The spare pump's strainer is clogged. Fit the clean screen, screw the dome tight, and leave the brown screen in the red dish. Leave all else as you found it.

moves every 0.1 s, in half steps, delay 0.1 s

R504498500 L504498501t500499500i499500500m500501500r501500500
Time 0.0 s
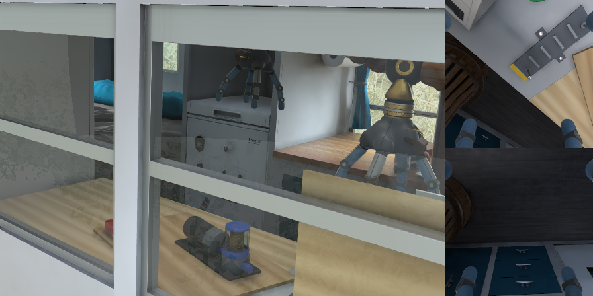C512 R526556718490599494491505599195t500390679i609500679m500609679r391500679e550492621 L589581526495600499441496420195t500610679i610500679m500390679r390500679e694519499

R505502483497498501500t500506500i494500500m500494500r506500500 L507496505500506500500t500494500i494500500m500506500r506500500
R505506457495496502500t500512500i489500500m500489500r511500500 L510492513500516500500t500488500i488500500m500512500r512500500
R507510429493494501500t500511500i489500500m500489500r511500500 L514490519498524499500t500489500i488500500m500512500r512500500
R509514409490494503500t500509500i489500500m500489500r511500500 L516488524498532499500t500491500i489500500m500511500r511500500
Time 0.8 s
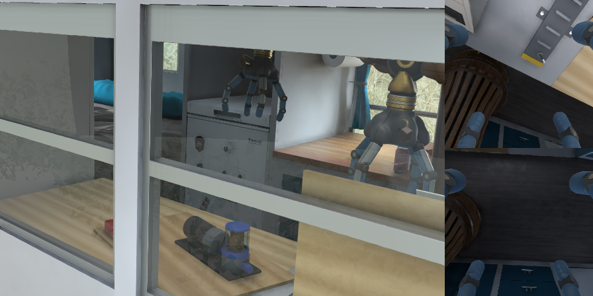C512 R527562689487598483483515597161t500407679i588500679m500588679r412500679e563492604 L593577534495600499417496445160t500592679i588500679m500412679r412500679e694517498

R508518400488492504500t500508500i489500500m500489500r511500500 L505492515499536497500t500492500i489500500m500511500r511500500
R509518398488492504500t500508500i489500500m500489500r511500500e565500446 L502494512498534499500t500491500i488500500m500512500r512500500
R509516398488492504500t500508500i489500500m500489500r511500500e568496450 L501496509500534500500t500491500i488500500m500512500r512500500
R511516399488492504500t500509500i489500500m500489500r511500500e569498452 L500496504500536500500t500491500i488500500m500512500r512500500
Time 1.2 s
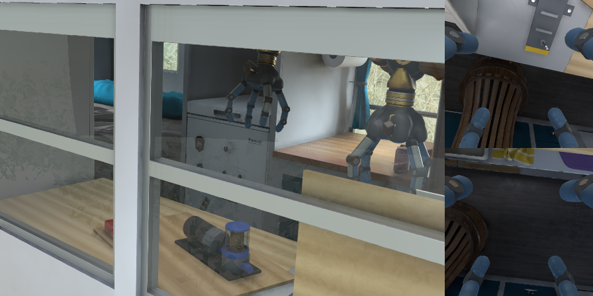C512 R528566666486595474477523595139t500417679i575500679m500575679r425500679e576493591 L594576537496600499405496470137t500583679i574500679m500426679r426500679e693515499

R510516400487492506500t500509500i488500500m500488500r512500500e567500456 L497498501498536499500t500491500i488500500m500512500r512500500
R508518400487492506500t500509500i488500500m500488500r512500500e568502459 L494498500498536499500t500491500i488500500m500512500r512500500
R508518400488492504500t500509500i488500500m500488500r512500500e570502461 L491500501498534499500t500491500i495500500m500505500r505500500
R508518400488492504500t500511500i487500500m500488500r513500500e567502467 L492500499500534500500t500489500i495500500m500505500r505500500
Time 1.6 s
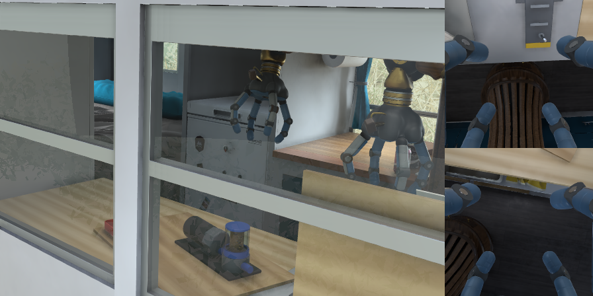C512 R530571643485592465471530591114t500428679i562500679m500562679r438500679e592492581 L592576537497600500400497498112t500571679i561500679m500439679r439500679e692515499

R508516400487494506500t500512500i487500500m500487500r513500500e568502469 L491500496500536500500t500488500i497500500m500503500r503500500
R508516400488494508500t500512500i487500500m500487500r513500500e570504472 L491502494498536499500t500498499i494500499m500506499r506500499
R508518400489492506500t500513500i487500500m500487500r513500500e566504475 L490502494498534499500t500490498i482500496m500518496r518500496
R508518400487492506500t500513500i487500500m500487500r513500500 L486504492500534500500t500496500i499500500m500501500r501500500
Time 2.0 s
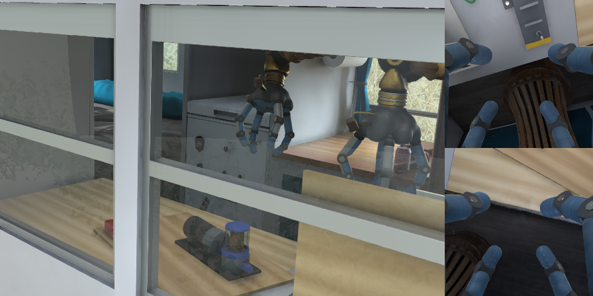C512 R531575620484589456465536586085t500442679i547500679m500547679r453500679e607493574 L590577536498600500403498525098t500562679i556500679m500444679r444500679e689515501

R508518400486494507500t500513499i487500499m500487499r513500499 L485506490500534500500t500491499i493500499m500507499r507500499
R508518400488494508500t500513499i486500499m500487499r514500499 L484506487497536501500t500500501i509500502m500491502r491500502
R508518400489492506500t500513500i494500500m500492500r506500500e555508486 L482506486497536501500
R508518400489494506500t500512500i495500500m500495500r505500500e549504492 L480506485500534500500
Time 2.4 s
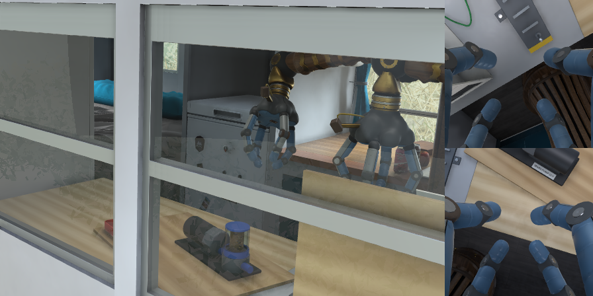C512 R532579597483584448459542581054t500458679i532500679m500532679r468500679e621494570 L586578533498600500414499551087t500555678i552500678m500448678r448500678e687515502

R505518401488494508500t500512500i496500500m500496500r504500500 L479508483500534500500
R505518401488494508500t500502499i493500498m500494498r507500498 L476510480498536499500
R506518399488494508500t500509495i481500492m500482492r518500492 L473510476498536499500
R506518399488494508500t500503500i499500500m500499500r501500500e532514496 L471510475500534500500
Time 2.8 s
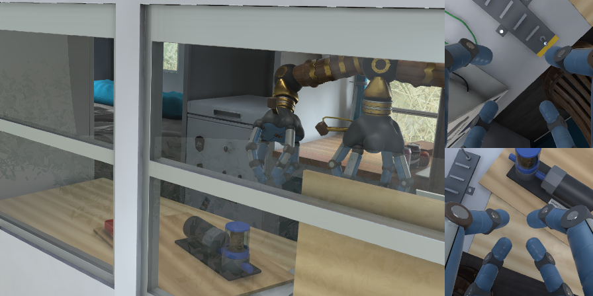C512 R533584574482578441453546575037t500469678i526500678m500526678r474500678e632496568 L580581528499600500431500572093t500556679i556500679m500444679r444500679e683516504

R505518401488494508500t500507498i494500497m500494497r506500497 L471514471499534502500
R507518402488494508500t500510496i490500494m500490494r510500494 L469516470497536501500
R506516414489494506500t500499502i506500503m500506503r494500503 L467516469498536499500
R503512432491496505500t500499501i502500501m500501501r499500501 L466514467500534500500
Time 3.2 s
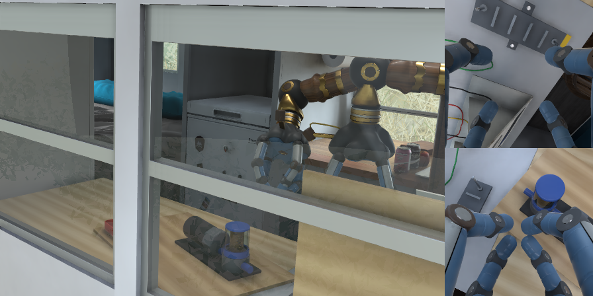C512 R535588551481572433447550569016t500479674i514500673m500515673r485500673e640499566 L573584521500600500453500589093t500556679i556500679m500444679r444500679e678516507

R499506459494498504500t500494504i513500506m500512506r488500506 L469512470499530502500
R500500485 L475510477497524501500
L486506488497514501500
Rt500499501r497500501 L495502496499506502500
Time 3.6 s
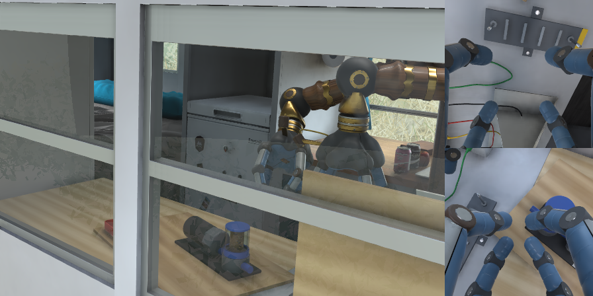C512 R535589543481570431445551566031t500474678i525500678m500525678r475500678e642501566 L567587515501600500473500596093t500556679i556500679m500444679r444500679e671517511

hold
hold
hold
hold
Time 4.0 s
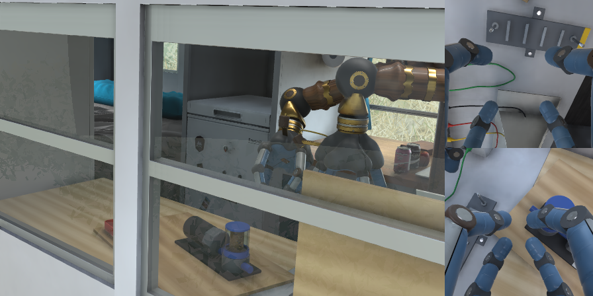C512 R535589543481570431445551566033t500473679i527500679m500526678r474500679e642501566 L566587515500600500474500597093t500556679i556500679m500444679r444500679e671517512

L503498503
R500498504 L502496505
hold
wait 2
B503498498
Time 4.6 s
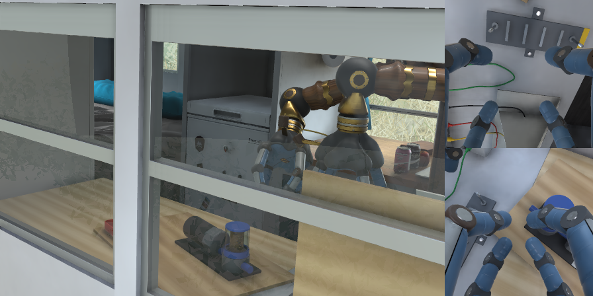C512 R535589543481570431445551566033t500473679i527500679m500526678r473500679e642501566 L566587515500600500474500597093t500556679i556500679m500444679r444500679e671517511

B509494491
R499500502 B518488483
B526482476
B532478471
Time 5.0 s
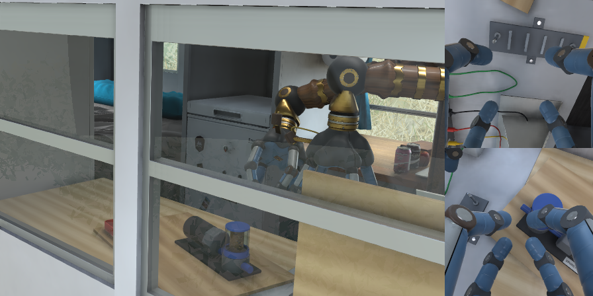C512 R529588546479570431446550568033t500473679i527500679m500526678r473500679e635501566 L559586517499600500477499597093t500556679i556500679m500444679r444500679e663517511

B534476468
B533476468
B530479471
B525483476
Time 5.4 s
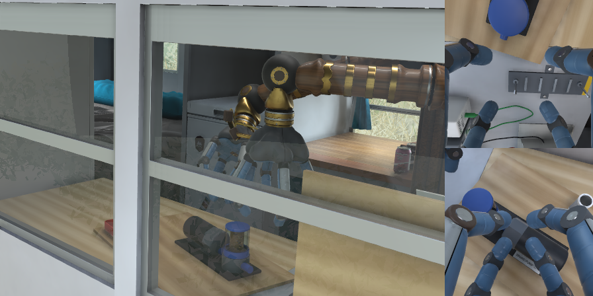C512 R500590559473570434453551573033t500473679i527500679m500526679r473500679e610501569 L528588527500600501486499599093t500556679i556500679m500444679r444500679e632517511

B517488483
B508494492
hold
hold
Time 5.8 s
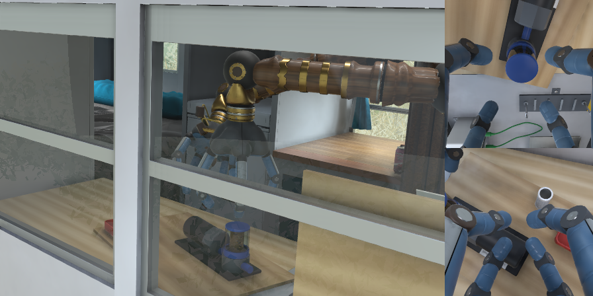C512 R486590568470570435457551575033t500473679i527500679m500526679r473500679e596501571 L512587534500600500491500600093t500556679i556500679m500444679r444500679e616517512

hold
hold
L498502502
hold
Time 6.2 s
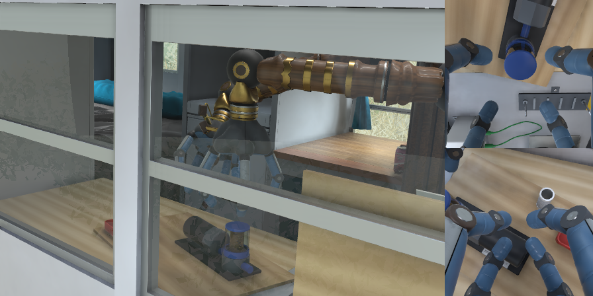C512 R487589567469570435457551575033t500473679i527500679m500526679r473500679e596501571 L513587534500600500491500600093t500556679i556500679m500444679r444500679e616517512

hold
hold
hold
R503522503 L505520503t500499500i499500500m500501500r501500500
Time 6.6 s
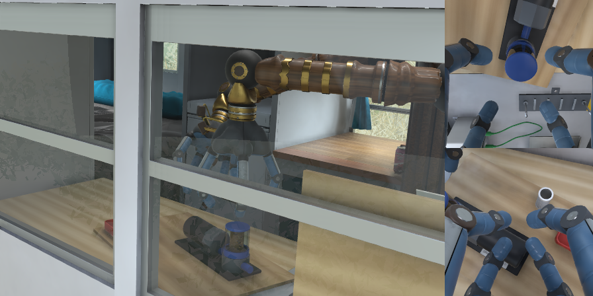C512 R487589567469570435457551575033t500473679i527500679m500526679r473500679e596501571 L513587534500600500491500600093t500556679i556500679m500444679r444500679e616517512

R503546503500498500500 L507542504t500495500i495500500m500505500r505500500
R503558503 L505558503
R503556505500498500500 L504558501t500495500i495500500m500505500r505500500
R503546503e483534503 L503552503t500495500i495500500m500505500r505500500
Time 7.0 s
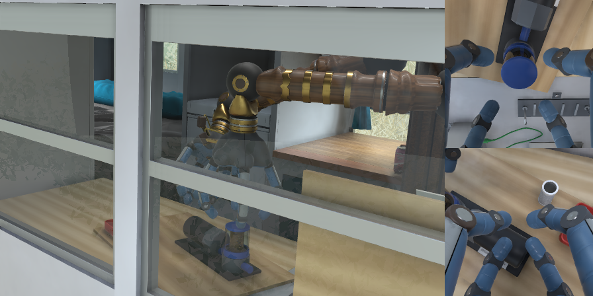C512 R487598567470570435456551574033t500473679i527500679m500526679r473500679e595507571 L514595534500600500491500600086t500552679i553500679m500447679r447500679e616521512

R502532502e485522503 L503540503t500495500i495500500m500505500r505500500
R502514502 L503520503t500495500i495500500m500505500r505500500
Lt500495500i495500500m500505500r505500500
Rr497503502 L502498500t500495500i495500500m500505500r505500500
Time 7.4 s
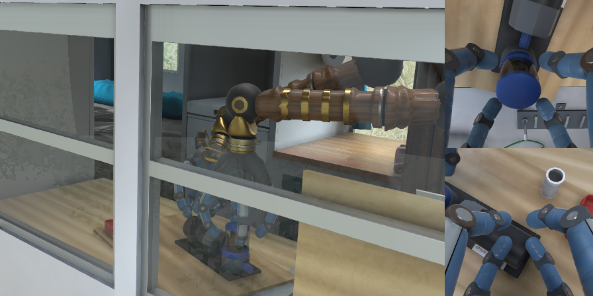C512 R488605568471570435456551574033t500473679i527500679m500526679r476498677e593512571 L514604535500600500491500600074t500547679i548500679m500452679r452500679e616526512

Rr496503502 Lt500495500i495500500m500505500r505500500
Lt500495500i495500500m500505500r505500500
Rr495504503 Lt500495500i495500500m500505500r505500500
Rr494504503 Lt500495500i495500500m500505500r505500500
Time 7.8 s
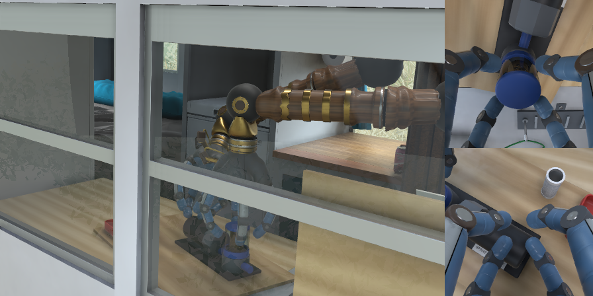C512 R488605568471570435456551574033t500473679i527500679m500526679r476498677e593512571 L514604534500600500491500600063t500540679i542500679m500458679r458500679e617526512

Rr494505503 Lt500495500i495500500m500505500r505500500
R502502500r493505503 Lt500495500i495500500m500505500r505500500
Lt500499500i495500500m500505500r505500500
Rr492506504 L500498500498498500500t500501500i500500499m500501500r505500500
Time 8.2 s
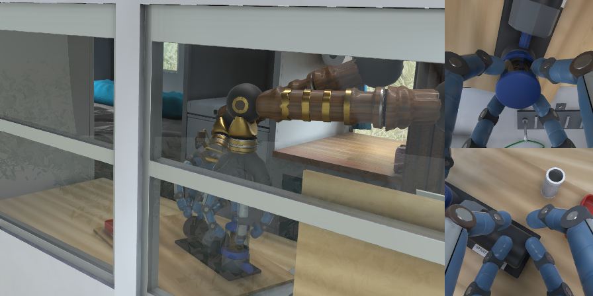C512 R488605568471570435456551574033t500473679i527500679m500526679r476498678e593512571 L514604534500600500491500600052t500535679i537500679m500463679r464500679e617526512

Rr491506504 L500500500498486500500r502500500
L502500502500472500500t500489495i486500494m500513494r513500494
Rr490506504 L502500502500454500500t500479491i473499488m500526488r525500487
L500498502500438500500t500473487i464499481m499535481r534502481
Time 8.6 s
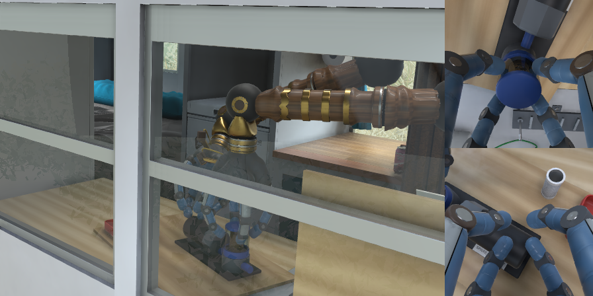C512 R488605568471570435456551574033t500473679i527500679m500526679r476499678e593512571 L514604534500600500481500598051t500536679i537501678m501465679r466499679e616526512

Rr489506504 L500498500500420500500i464497482m497534482r532505482
L500496500500410502500i465496482r532507482
Rr488507504 L498496500500406502500
Rr488507505 L500498500500404500500
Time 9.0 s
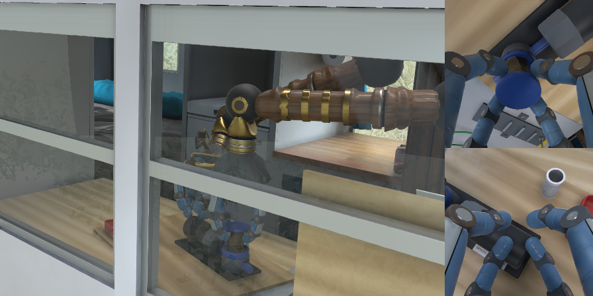C512 R488605568471570435456551574033t500473679i527500679m500526679r476499678e593512571 L514604534500600500431500572048t500534679i535501678m500466678r467498678e616527512

Rr487507505 L500498500500404500500e496512507
L500496500500406500500i467499483m502533482
Rr487507505 L500498500500406500500
Rr486507505 L500498500500406500500
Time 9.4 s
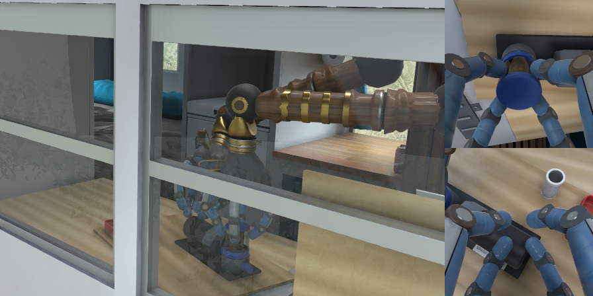C512 R488604568471570434456551574033t500473679i527500679m500526679r475499678e593511571 L514604534500600500400500507048t500534679i533499678m498466678r466500678e616528513

L500498500500406500500i468500483m504534482r534504481
Rr485507505 L502498498500406500500
L502498498500408500500
L500498498498408500500e496514507
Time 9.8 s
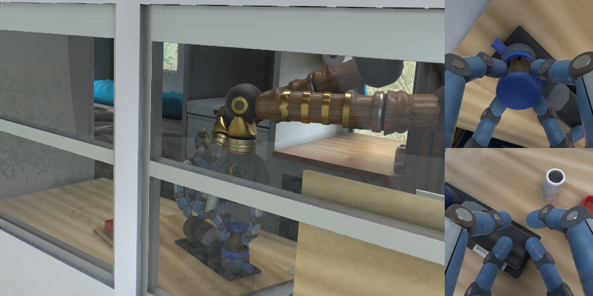C512 R488604568471570434456551574033t500473679i527500679m500526679r475499678e593511571 L514604534500600501421500439048t500534678i534499678m498466678r466500678e616529513

Rr484508505 L502498498498406500500
L502498498500406500500
Rr484508506 L502498498500406500500
Rr484508506 L502498498500406500500
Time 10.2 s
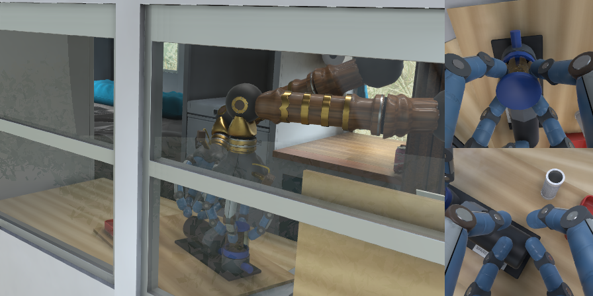C512 R488604568471569434456551574033t500473679i527500679m500526679r475499678e593512571 L514604534500600500481500402048t500533678i534499678m498466678r466499678e617531513

Rr483508506 L502498498500406500500e498522508
L504498499500406500500
L504498499500406500500
Rr483509506 L504498499498418500500
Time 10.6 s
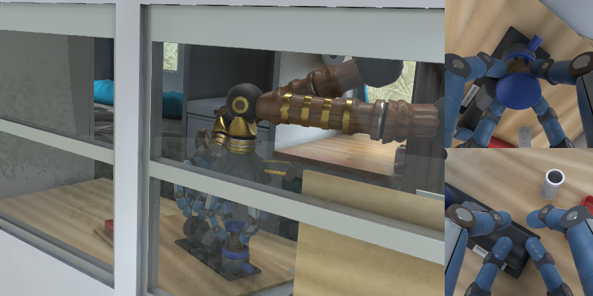C512 R488604568470569434456551574033t500473679i527500679m500526679r474499678e593511571 L514604534500600500551501414048t500533678i534499678m499466679r466499678e617535513

L502498498498454500500i468501483m504534481
hold
Rr482509506
hold
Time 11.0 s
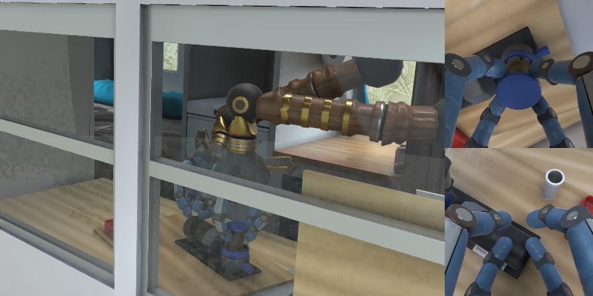C512 R488604568470569434456551574033t500473679i527500679m500526679r474499679e593511571 L514604534500600500580500440048t500533678i534499678m499466679r467499678e617536514

L504498499500504500500t500484493i478501490m503523489r523504489
L504498499500512500500t500496498i494500498m501506498r506501498
L502498498500518500500t500501500i501500500m500499500r499500500
Rr481510506 L502498498500522500500t500501500i501500500m500499500r499500500
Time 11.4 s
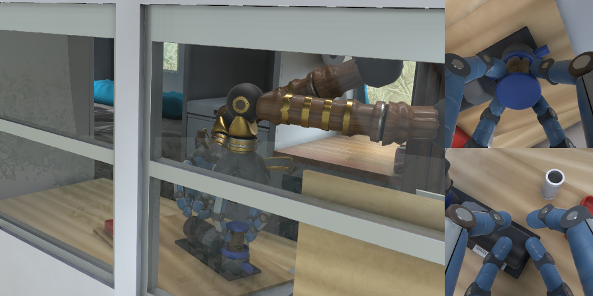C512 R488604568471569434456551574033t500473679i527500679m500526679r474500679e593511571 L514604534499600500576501435050t500534679i535499679m499465679r466499679e617536514

L504498499498528500500t500502500i501501500m500499500r499500500
L502500500498536500500t500502500i501501500m501499500r498500500
L502500502500550500500t500507500i506501499m502495499r493501499
L502500502500570500500t500507500i509501500m502493499r492501500e496476499
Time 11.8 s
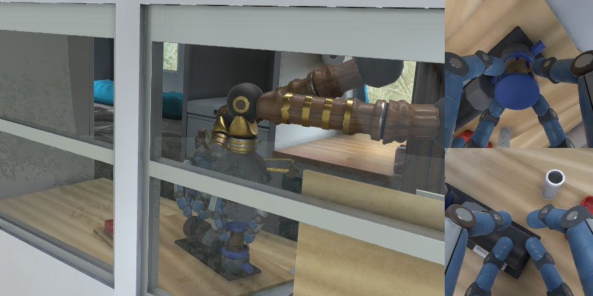C512 R488604567470569434456551574033t500473679i527500679m500526679r474500679e593511571 L514604534500600500559500419055t500536679i537499679m498462679r464499679e617535513

Rr480509506 L502498500500586500500t500506500i507501500
L502496500500594500500i503500500m501497500
L502500502500594500500
L500498502498594500500m500501500
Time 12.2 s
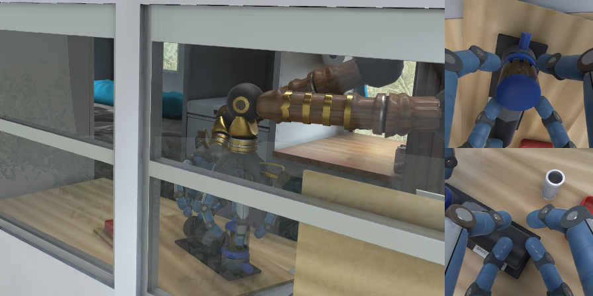C512 R488604567470569434456551574033t500473679i527500679m500526679r474500679e593511571 L515604534500600500496500400068t500543679i544500679m500455679r457500679e617530512

L500498502498594500500
Rr479509506 L502498502500594500500
L502498502500594500500
L502498502500594500500
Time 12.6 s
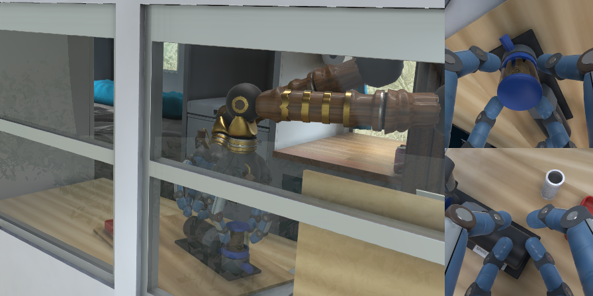C512 R488604567470569434456551574033t500473679i527500679m500526679r474500679e593511571 L514604534500600500431500428068t500543679i544500678m500456679r456500679e616528513

L502498502500594500500
L502498502500592500500
L500498502500592500500
L500500502500594500500
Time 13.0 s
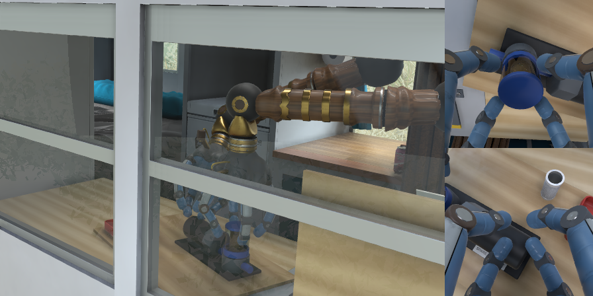C512 R488604567470569434456551574033t500473679i527500679m500526679r474500679e593511571 L514604534500600500400500492067t500543679i544500678m500456679r456500679e616527513

Rr479508506 L502500500500594500500e495506505
L502498502500594500500
L502498502500594500500
Rr478508506 L500498502500594500500
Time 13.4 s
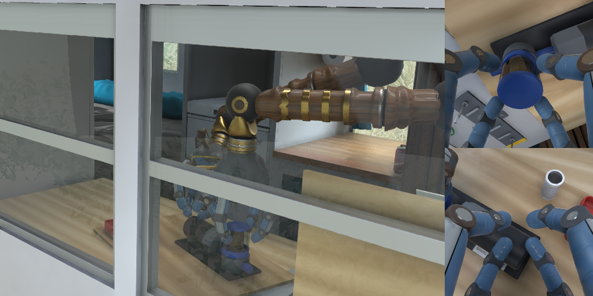C512 R487604567470569434456551574033t500473679i527500679m500526679r474500679e593511571 L514604534500600500421500561067t500543679i544500678m500456679r456500679e616526513

L500498502502592500500
L502498502500592500500
Rr478508507 L502500500500594500500
L502500500500594500500
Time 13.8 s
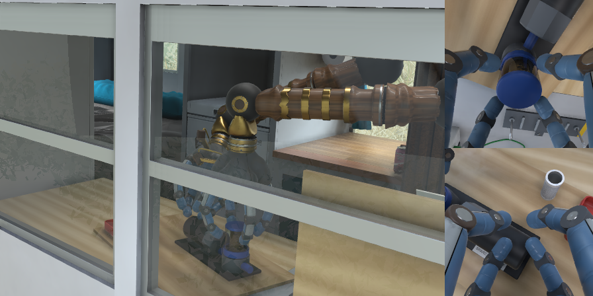C512 R487604567470569434456551574033t500473679i527500679m500526679r473500678e593511571 L514604534500600500481500598067t500543679i544500678m500456679r456500679e616525512

L502498500500594500500
L502498502500594500500
L500498502500592500500
L500498502500592500500
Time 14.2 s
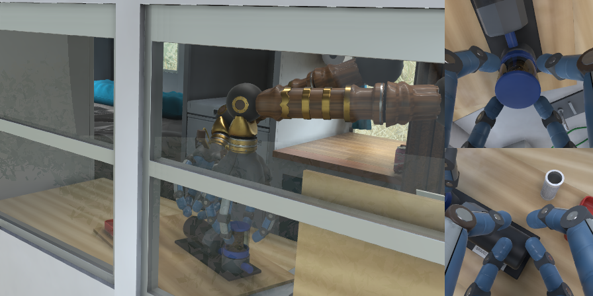C512 R487604567470569434456551574033t500473679i527500679m500526679r473500679e593511571 L514604534500600500551500586067t500543679i544500678m500456679r456500679e616524512

L500498502500594500500
L502498502500594500500e499508504
L502500500500594500500
L502500500500568500500
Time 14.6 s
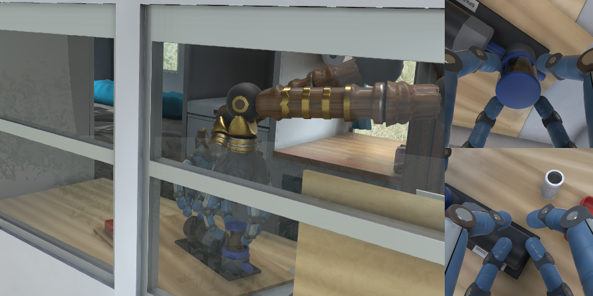C512 R487604567470569434456551574033t500473679i527500679m500526679r473500679e593511571 L514604534500600500595500531067t500543679i544500678m500456679r456500679e616524512

L500498502500528500500
hold
L502498502498500500500
Lr501500500
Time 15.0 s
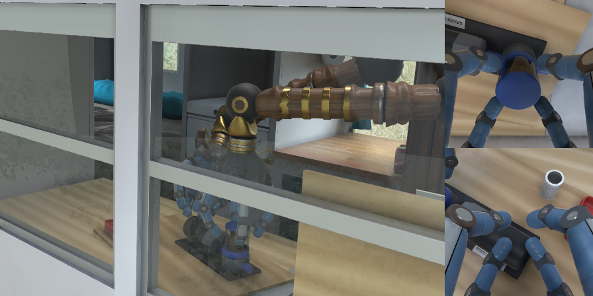C512 R487604567470569434456551574033t500473679i527500679m500526679r473500679e593511571 L514604534500600500600500509067t500543679i544500678m500456679r456500679e616524512

L502498502500494500500t500494500i495500500m500505500r506500500
L502500500500486500500t500488500i489500500m500511500r512500500
L500500500500480500500t500488500i489500500m500511500r512500500
L500498502500478500500t500495500i494500500m500505500r505500500
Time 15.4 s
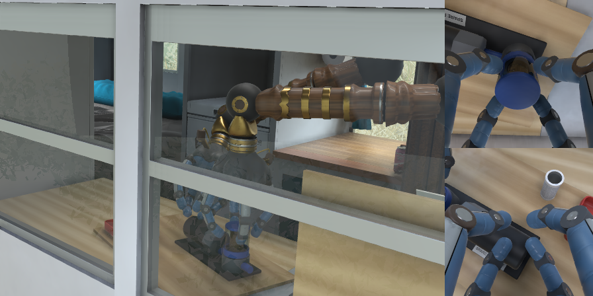C512 R487604567470569434456551574033t500473679i527500679m500526679r473500679e593511571 L514604534500600500599500516054t500536679i538500679m500462679r463500679e616524512

Rr478508507 L502498502500472500500i499500499r501500499
L502500502500462500500t500492496i490500495m500510495r510500495
L500498500500442500500t500487494i482500492m500518492r518500492
L500498502500422502500t500484492i478500490m500522489r522501490
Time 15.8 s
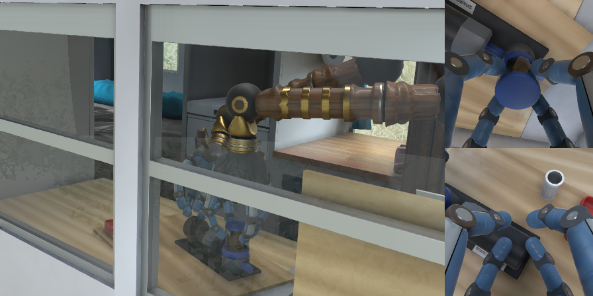C512 R487604567470569434456551574033t500473679i527500679m500526679r473500679e593511571 L514604534500600500591500541050t500534679i536500678m500464679r466500679e616524512

L502498502500410502500i478499490
L500496500500406500500
L500496500500404500500
Rr478508507 L500496500500406502500m499521491e500512502
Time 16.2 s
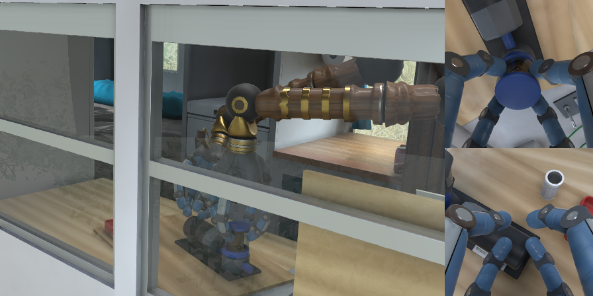C512 R487604567470569434456551574033t500473679i527500679m500526679r473500679e593511571 L514604534500600500544500590048t500533679i535501678m501465678r467500678e616524513

R503508503 L500496500500406502500
L500496500500406500500
L500496500500406500500
L502496498500406500500
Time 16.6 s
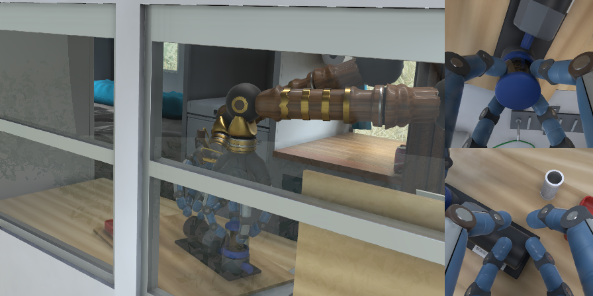C512 R487604568470569434456551574033t500473679i527500679m500526679r473500679e593511571 L514604535500600500473500596048t500533679i535500678m500465678r467500678e616525513

L502496498500406500500
Rr479509507 L502496498498404500500
L502496498498404500500
L502496498500406500500e499512504
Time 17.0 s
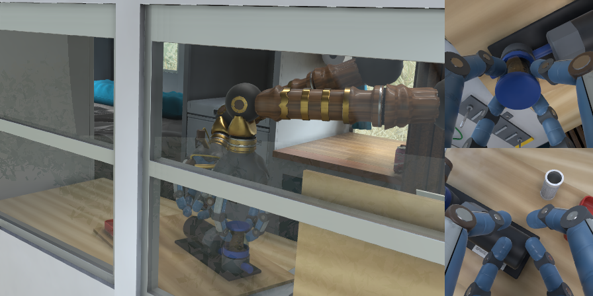C512 R487604568470569434456551574033t500473679i527500679m500526679r473500679e593511571 L514604535500600500415500553048t500533679i535501678m500465678r467500678e616526513

L502496498500406500500
L502496498500406500500
L504498499498406500500i479498491
L504498499498406500500
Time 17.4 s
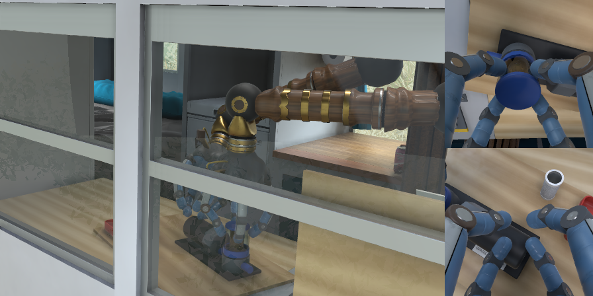C512 R487604568470569434456551574033t500473679i527500679m500526679r473500679e593511571 L514604534500600501401500484048t500533679i535501678m500466678r467500678e616527513

L504496499500406500500
Rr479510506 L504496499500406500500
L504498499500406500500
L504498501500406500500e497514505
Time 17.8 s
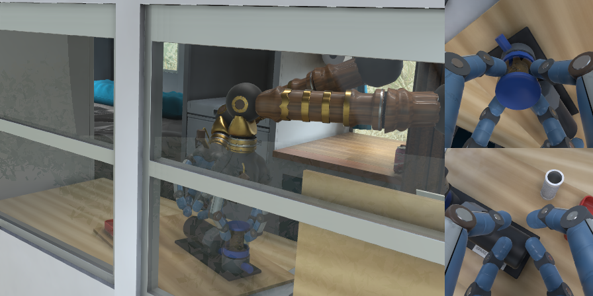C512 R487604568471569434456551574033t500473679i527500679m500526679r473500679e593511571 L514604534499600500437500422048t500533679i535500678m500465678r467500678e616528513

L504498501500406498500
L504498501500406498500
L504498501500406500500
L504498501500406500500
